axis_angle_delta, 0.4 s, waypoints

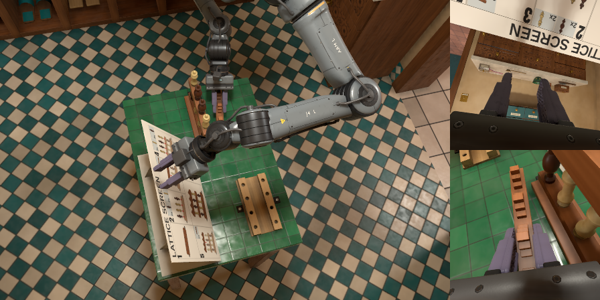R 156 195 851, 52 53 -67, 71 -71 0, 25. L 536 312 1147, 68 -34 -65, 44 90 0, 39. Base. Camera 741 594 2156, -34 -20 -92, -66 75 8

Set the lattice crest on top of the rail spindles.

right position: -1.0 0.6 11.1; rotation: -0.34 -0.42 0.84 1.3; gripper: 0.0
left position: 0.0 0.0 0.0
base: 0.0 0.0 0.0
